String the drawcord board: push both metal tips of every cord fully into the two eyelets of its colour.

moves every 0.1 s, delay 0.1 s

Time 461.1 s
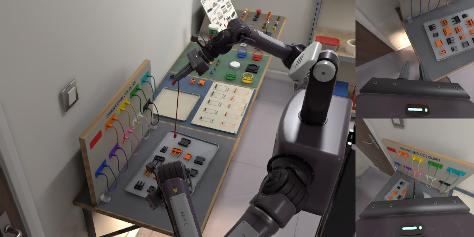C540 R501727576422561486482500598002e620717593 L480781468470588537578500563024e512738371

B498539500
B498535500
B499531500
B499527499
B499522499
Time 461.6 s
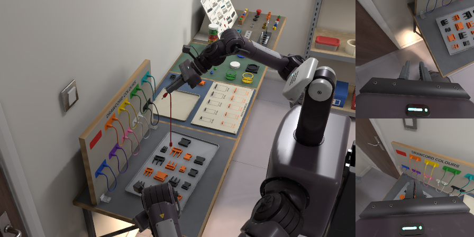C540 R493727558422561486482500598002e613717575 L473781450470588537578500563024e505738354

B499517500
B500512500
B500507500
hold
hold
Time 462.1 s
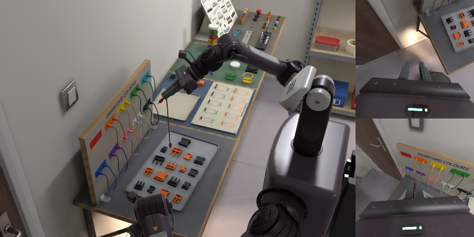C540 R490728551422561486482500598002e611717570 L470781443470588537578500563024e503738348

hold
hold
hold
R496501493500502501500
R490504487500505502500 L500500500500501500532
